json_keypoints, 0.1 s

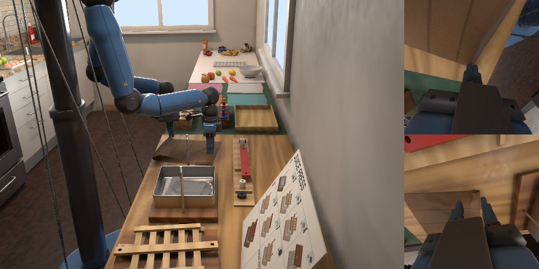R 437 -100 68, 0 0 -100, -22 -98 0, 43. L 292 174 30, 6 -1 -100, -98 18 -6, 2. Base. Camera 232 -1426 709, 12 91 -40, 99 -14 -3
{"right": {"points": [437.5, -99.4, 188.3, 444.0, -69.3, 68.2, 430.4, -130.3, 68.5]}, "left": {"points": [285.1, 175.5, 149.6, 281.1, 176.3, 29.1, 302.6, 172.5, 30.4]}, "base": [0.0, 0.0, 0.000]}

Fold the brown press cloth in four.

{"right": {"points": [446.9, -101.7, 182.1, 456.0, -71.7, 62.1, 438.0, -131.7, 62.1]}, "left": {"points": [285.0, 175.5, 149.6, 281.8, 176.2, 29.2, 301.5, 172.6, 30.3]}, "base": [-0.1, 0.1, 0.000]}
